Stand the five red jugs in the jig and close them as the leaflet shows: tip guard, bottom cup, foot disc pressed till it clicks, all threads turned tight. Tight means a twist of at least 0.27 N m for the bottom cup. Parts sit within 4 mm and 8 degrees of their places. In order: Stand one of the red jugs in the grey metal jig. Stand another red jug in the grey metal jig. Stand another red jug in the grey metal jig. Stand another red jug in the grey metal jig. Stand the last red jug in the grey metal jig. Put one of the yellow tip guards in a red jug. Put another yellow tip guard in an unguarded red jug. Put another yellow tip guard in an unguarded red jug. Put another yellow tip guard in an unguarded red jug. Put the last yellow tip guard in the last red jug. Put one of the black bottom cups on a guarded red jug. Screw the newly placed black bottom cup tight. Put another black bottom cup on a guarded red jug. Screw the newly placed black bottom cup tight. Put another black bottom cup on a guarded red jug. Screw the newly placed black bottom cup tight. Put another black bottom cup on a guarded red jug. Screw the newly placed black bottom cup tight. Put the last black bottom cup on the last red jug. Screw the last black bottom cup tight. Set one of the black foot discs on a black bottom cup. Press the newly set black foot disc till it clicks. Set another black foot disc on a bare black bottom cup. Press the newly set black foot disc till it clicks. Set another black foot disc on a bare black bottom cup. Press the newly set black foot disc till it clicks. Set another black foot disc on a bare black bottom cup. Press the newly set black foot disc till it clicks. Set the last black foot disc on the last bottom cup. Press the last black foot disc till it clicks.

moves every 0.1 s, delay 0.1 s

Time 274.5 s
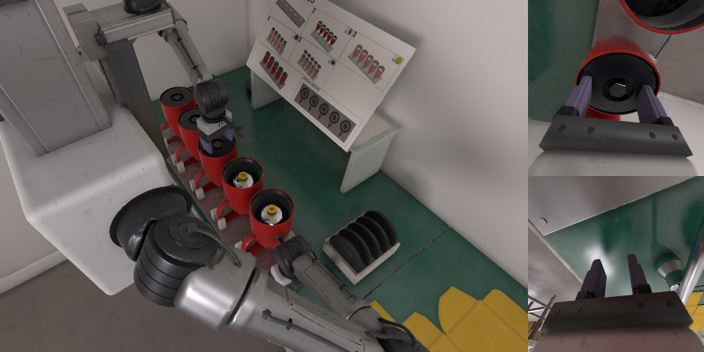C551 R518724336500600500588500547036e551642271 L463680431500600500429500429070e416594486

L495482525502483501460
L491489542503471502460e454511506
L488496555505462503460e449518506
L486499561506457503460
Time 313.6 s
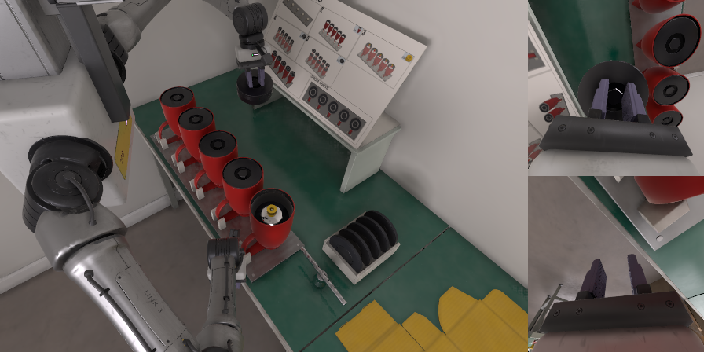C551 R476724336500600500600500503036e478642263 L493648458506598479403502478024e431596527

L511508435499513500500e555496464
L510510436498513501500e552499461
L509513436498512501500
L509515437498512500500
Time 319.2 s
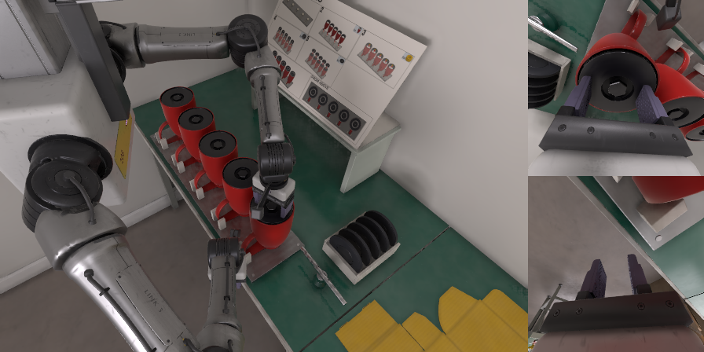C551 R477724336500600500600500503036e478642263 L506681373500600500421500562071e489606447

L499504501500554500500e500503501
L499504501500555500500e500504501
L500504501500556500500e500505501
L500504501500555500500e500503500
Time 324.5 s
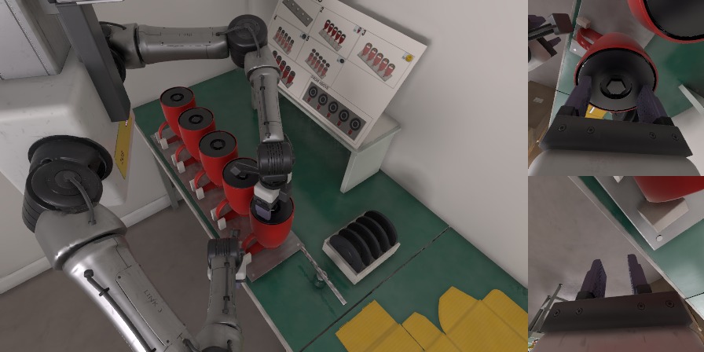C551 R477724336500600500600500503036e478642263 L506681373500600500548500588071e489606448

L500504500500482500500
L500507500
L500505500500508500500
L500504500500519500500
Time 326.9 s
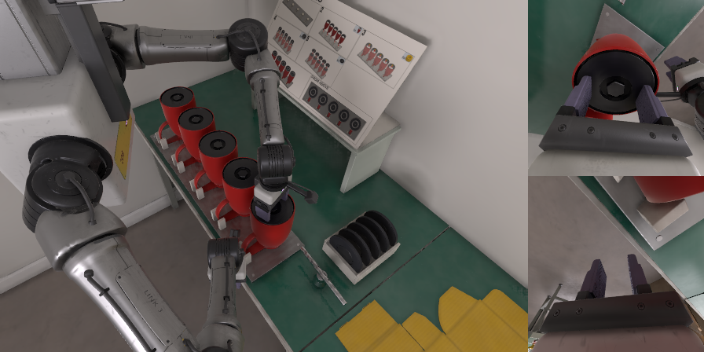C551 R477724336500600500600500503036e478642263 L506682373499600500431500427071e489609448

L500507501500521499500
L500507501500517499500e500501499
L500508501500513500500
L500508501500511500500
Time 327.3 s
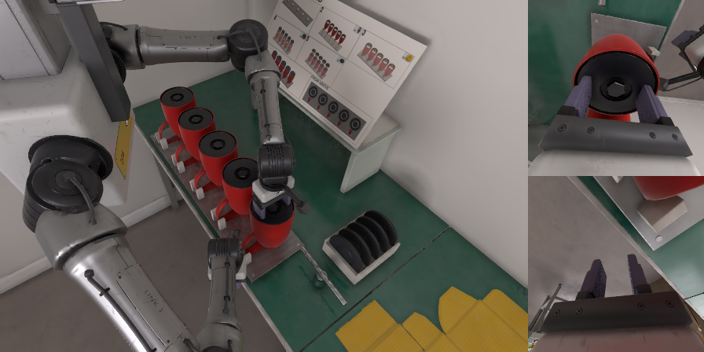C551 R477724336500600500600500503036e478642263 L506682373500600500414500449071e489609448

L500508501500509500500
L499508501500509500500
L500508501500509500500
L500508501500509500500
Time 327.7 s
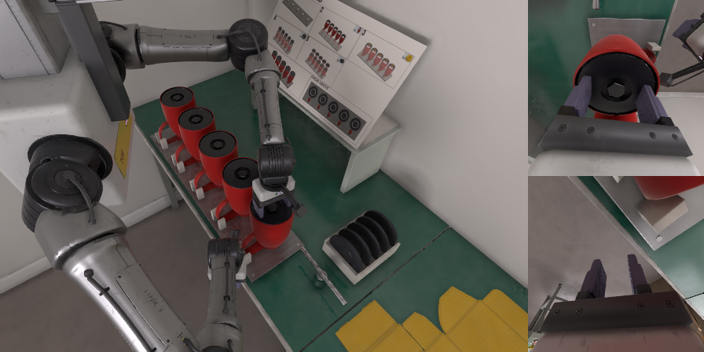C551 R477724336500600500600500503036e478642263 L506682373500600500410500457071e489609448

L500508501500509500500
L500508501500509500500
L500508501500507500500
hold
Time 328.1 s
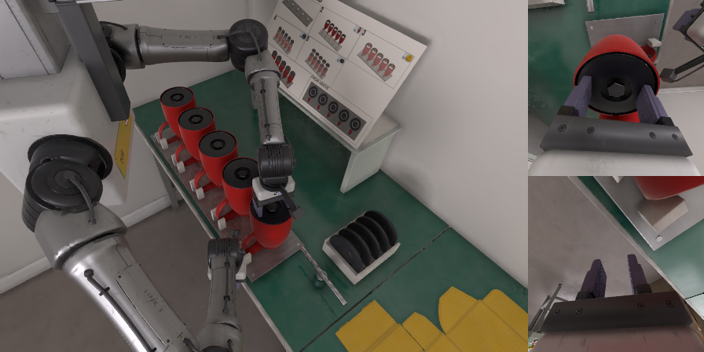C551 R477724336500600500600500503036e478642263 L506682373500600500406500466071e489609448

hold
L499503501
L499498501
L499488501
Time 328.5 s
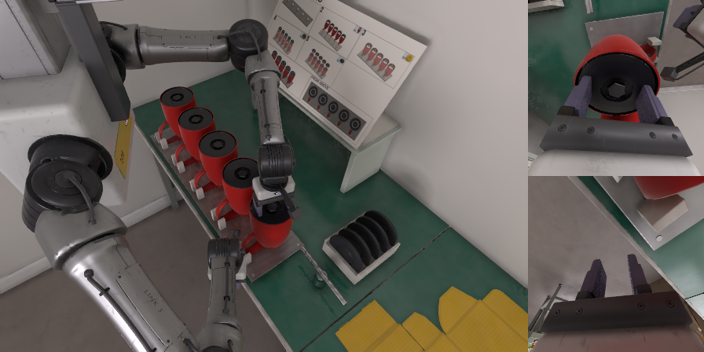C551 R477724336500600500600500503036e478642263 L506682373500600500405500468071e489609448

L500479500
L501480500e500486500
L500487500e500490499
L500493500e500495499
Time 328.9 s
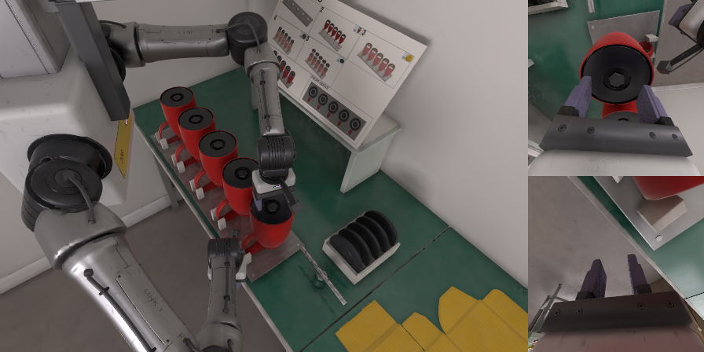C551 R477724336500600500600500503036e478641263 L506674373500600500405500469071e489604449

Le500499499
L500500500
hold
hold
R500498500 L500498500
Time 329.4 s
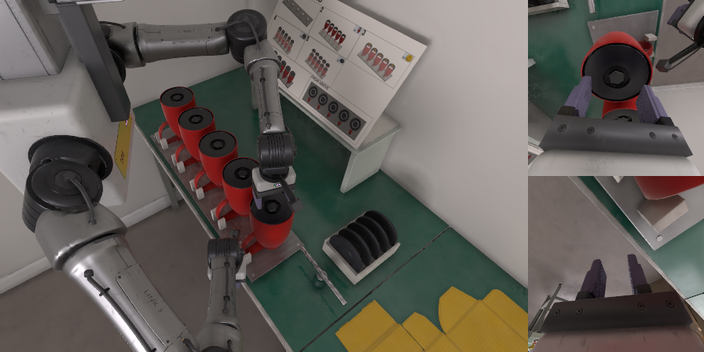C551 R477724336500600500600500503036e478642263 L506674373500600500405500469071e489604449

R500494500e499494500 L500494500e500493499
R500488500e499488500 L500488500e500487499
R500484500e500483500 L500484500e500483499
R500481500e500481500 L500481500e500481500
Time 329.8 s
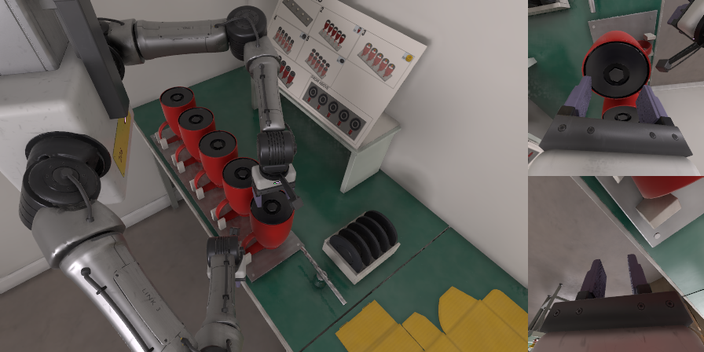C551 R477720336500600500600500503036e478637263 L506670373500600500405500469071e489599449

R500476500e500477499 L500476500e500477500
R500472500e500475498 L500472500e500475500
R500475500e500477499 L500474500e500477500
R500479500e500479500 L500478500e500479500
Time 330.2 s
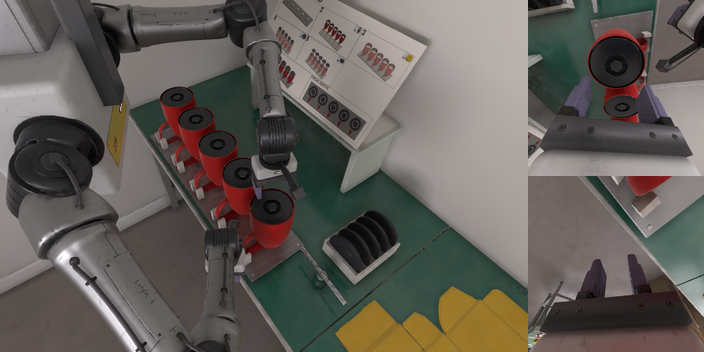C551 R476710336500600500600500504036e478627262 L506659373500600500405500469071e489589449

R500480500e500480500 L500481500e500480499
R500481500e500480500 L500481500e500481499
R501480500e500480500 L500480500e500480500
R500480500e500480500 L500480500e500480500
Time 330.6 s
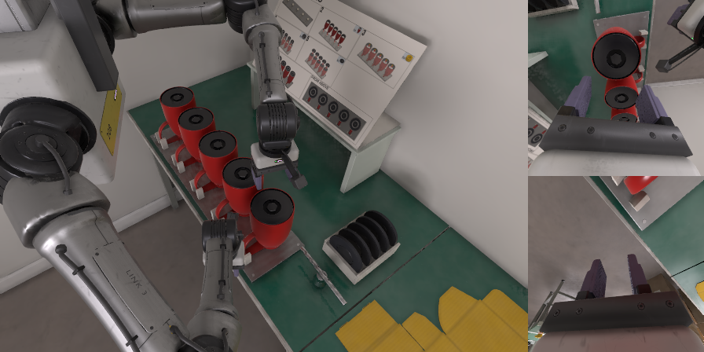C551 R476702336500600500600500503036e478621262 L506652373500600500405500470071e489583449

R500481500e500480500 L500481500e500480500
R500480500e500479500 L500479500e500480500
R500478500e500478500 L500478500e500478500
R500478500e500478500 L500479500e500478500
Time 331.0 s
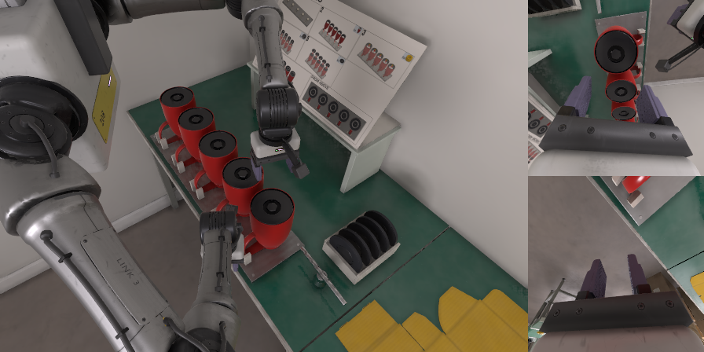C551 R476692336500600500600500503036e478610263 L506642373500600500405500469071e489571449

R500479500e500478500 L500479500e500479499
R500479500e500478500 L500479500e500479500
R500477500e500477500 L500476500e500477500
R500477500e500478500 L500477500e500477500
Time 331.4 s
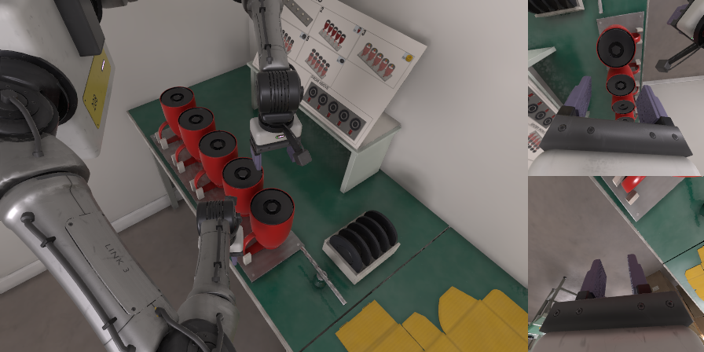C551 R476683336500600500600500503036e478600263 L506633373500600500405500470071e489562449

R500479500e500479500 L500479500e500478499
R500480500e500479500 L500480500e500479499
R500478500e500478500 L500478500e500478500
R500478500e500478500 L500478500e500479500
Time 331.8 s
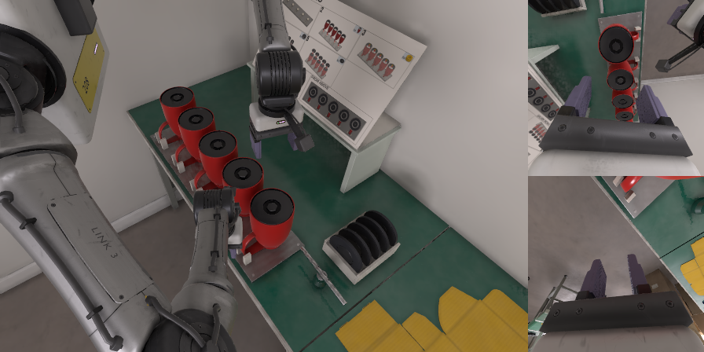C551 R476674336500600500600500503036e478591263 L506623373500600500405500469071e489552449

R500479500e500478500 L500479500e500479500
R500480500e500479500 L500480500e500479499
R500483500e500481501 L500483500e500481499
R500487500e500484501 L500487500e500485499
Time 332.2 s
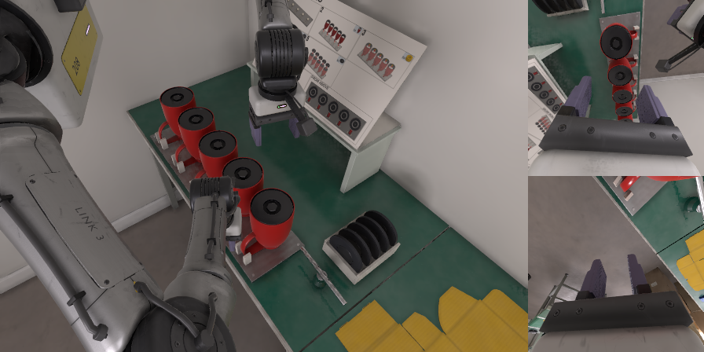C551 R477665336500600500600500503036e478582263 L506614373500600500405500469071e489544449

R500492500e500490501 L500492500e500491499
hold
R499499500
hold
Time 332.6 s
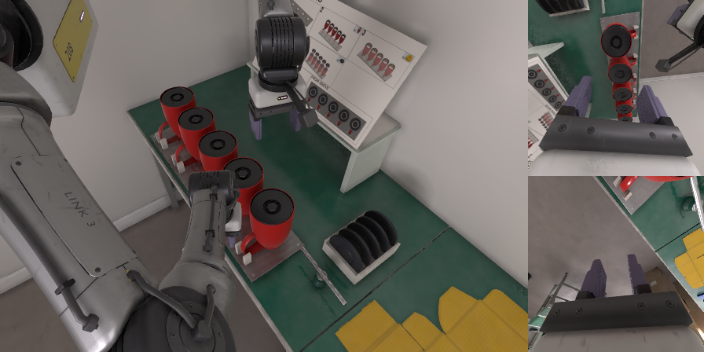C551 R477662336500600500600500504036e478580263 L506612373500600500405500469071e489541449

hold
hold
hold
B500500506
B500500515
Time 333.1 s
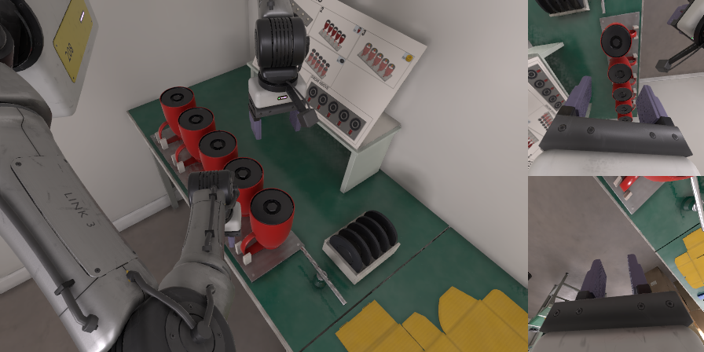C551 R476662336500600500600500504036e478580263 L506612373500600500405500469071e489541449

B500500525
B500500535
B500500544
B500500553
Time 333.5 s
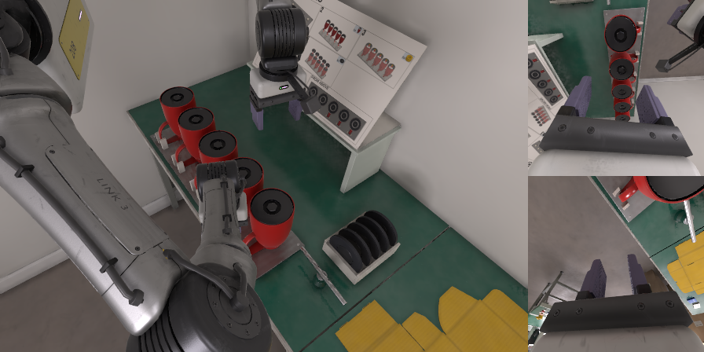C551 R480662343500600500599500512036e486580269 L506612382500600500408500462071e484541455

B500500560
B500500567
B500500572
B500500577
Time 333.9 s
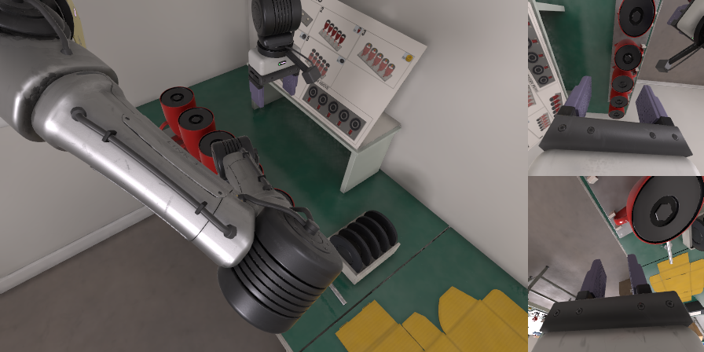C551 R486662362500600500595500533036e509580292 L504612405500600500418500443071e465541473

B500500580
B500500582
B500500582
B500500581
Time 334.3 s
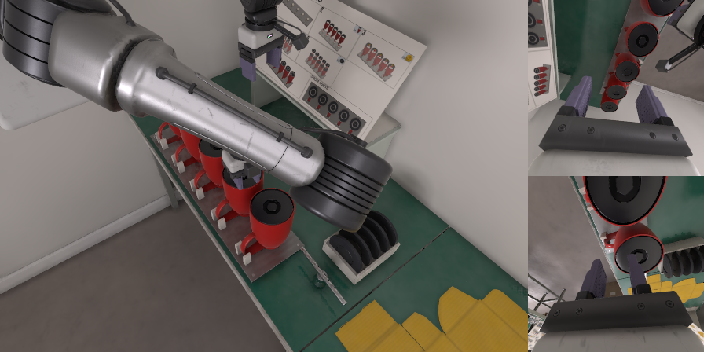C551 R489662381500600500586500552036e524580314 L497611427500600500432500427071e448541484

B500500579
B500500576
B500500572
B500500567
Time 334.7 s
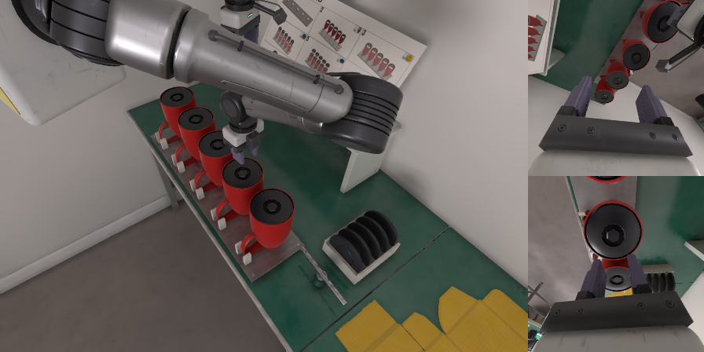C551 R486662402500600500571500570036e536580345 L483611449500600500450500413071e423541493

B500500560
B500500552
B500500544
B500500534
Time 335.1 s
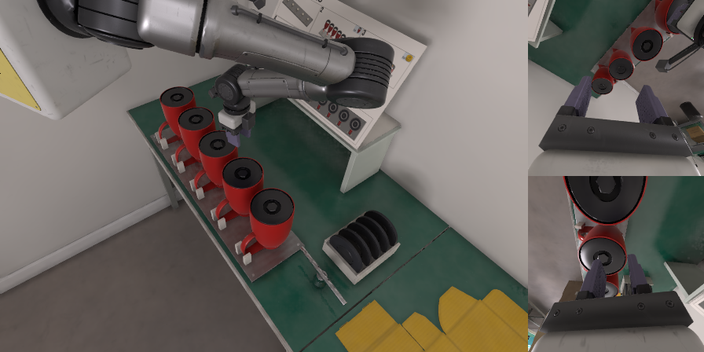C551 R482662417500600500558500581036e541580372 L471611463500600500466500406071e402541496

B500500525
B500500515
hold
hold
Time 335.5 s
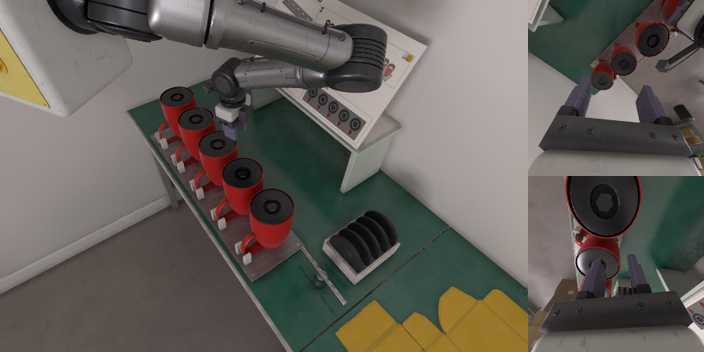C551 R479662423500600500553500585036e541580383 L465611468500600500472500404071e393541496

B500500500
Re499505494
Re497511487
Re496515483
